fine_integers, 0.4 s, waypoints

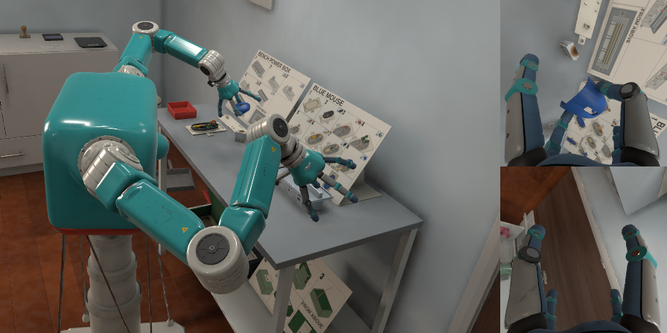R 523 -311 271, 77 -5 -64, 60 39 70, 126, tips 0 -73 123, 72 0 123, 0 72 123, -72 0 123. L 436 433 169, 55 19 -81, 10 95 29, 50, tips 0 32 123, 79 0 120, 0 -31 123, -79 0 121. Base. Camera 133 -1131 795, 20 85 -48, 98 -18 10
52311,-31071,27087,13104,19222,5601,12610,0,-7260,12320,7240,0,12327,0,7239,12327,-7242,0,12326,43625,43271,16885,2407,25401,3406,4969,0,3194,12290,7949,0,11992,0,-3115,12284,-7921,0,12053,0,0,0

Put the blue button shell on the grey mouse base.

52299,-31285,26993,13116,19227,5604,12610,0,-7253,12323,7235,0,12329,0,7235,12329,-7235,0,12329,43864,43104,16887,2413,25402,3428,3487,0,2739,12152,7925,0,12003,0,-2233,12031,-7959,0,12007,-68,-286,670
